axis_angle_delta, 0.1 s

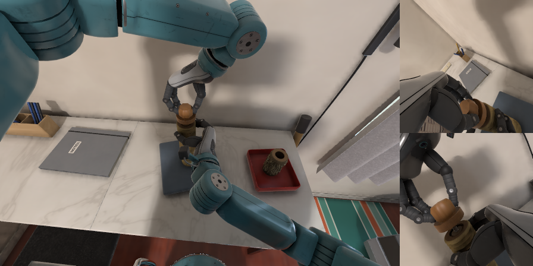R 485 76 204, 61 74 -29, 77 -64 -1, 46, tips 15 15 124, 21 76 125, 4 77 125. L 488 71 283, -7 3 -100, -9 -100 -2, 26, tips 15 -26 124, 22 -66 125, 4 -69 125. Base. Head 5 50. Camera 155 6 582, 64 5 -77, 8 -100 0

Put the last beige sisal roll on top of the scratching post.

right position: 0.0 0.0 0.0; rotation: 0.54 0.80 -0.25 0.1; gripper: 3.1; thumb: 0.5 4.0 -1.3; index: -0.1 -2.6 -0.7; middle: 0.0 -1.6 -0.4
left position: 0.0 0.0 0.1; rotation: -0.48 -0.17 -0.86 0.1; gripper: 1.1; thumb: 0.2 -2.8 -1.0; index: -0.1 1.5 -0.5; middle: 0.1 1.4 -0.6
base: 0.0 0.0 0.0
